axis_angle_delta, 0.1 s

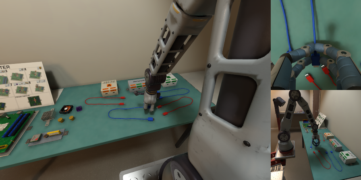R 679 5 48, 14 0 -99, 95 -29 13, 0, tips 18 -6 143, 18 4 142, -18 15 146, -18 -16 146. Base. Head -13 40. Camera 319 170 514, 75 -18 -64, -23 -97 0

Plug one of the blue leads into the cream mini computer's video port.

position: 0.8 1.6 0.7; rotation: -0.14 -0.14 0.98 3.2; thumb: 0.0 2.7 -1.9; index: 0.0 -3.6 -2.8; middle: 0.0 -4.8 -3.6; ring: 0.0 5.0 -3.7
base: 0.0 0.0 0.0
head: 0.1 -0.1
